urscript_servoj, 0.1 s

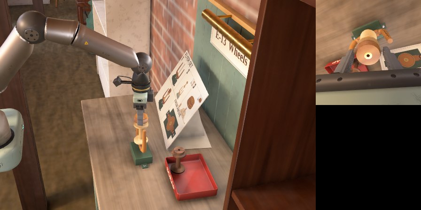R joints 23 34 17 87 -11 61 14, 598 -112 193, 0 0 -100, 30 96 0, 62. Torso joints 572. Camera 349 -1200 957, 23 81 -54, 97 -26 3
servoj([0.4065, 0.5877, 0.3024, 1.5185, -0.1910, 1.0627, 0.2416])
rq_move(110)
set_torso([0.572])

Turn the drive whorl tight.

servoj([0.4939, 0.6062, 0.4317, 1.5183, -0.2742, 1.0755, -0.1701])
